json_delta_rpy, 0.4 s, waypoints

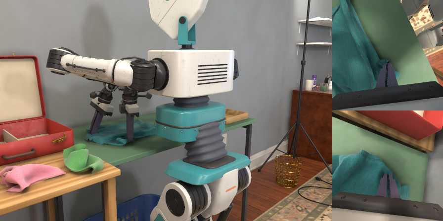R 537 187 20, 26 28 -92, 95 8 29, 6. L 310 118 31, 12 -5 -99, -94 33 -13, 3. Base. Camera -757 835 421, 74 -65 -20, -66 -75 0

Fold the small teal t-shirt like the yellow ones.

{"right": {"position": {"x": 0.2, "y": 0.1, "z": -2.9}, "grip": 0.06}, "left": {"position": {"x": -16.4, "y": 1.4, "z": 16.0}, "rotation": {"roll": 2.7, "pitch": 8.1, "yaw": 5.2}, "grip": 0.04}}
